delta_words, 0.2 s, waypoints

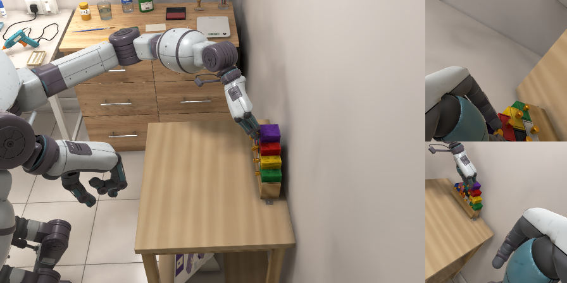R -223 625 507, 0 100 0, 89 0 46, 11, tips 22 36 153, 23 80 155, 8 54 93. L 123 843 930, 49 87 -5, -13 13 98, 1, tips 20 -44 153, 24 -74 155, 9 -56 79. Base. Camera 1834, 0 69 72, 100 1 0

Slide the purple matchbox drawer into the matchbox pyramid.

R right 0 close 1t500499500i500500500m500500500 L right 2 tipaway 0 open 1t500501500i500500500m500500499 B500500500
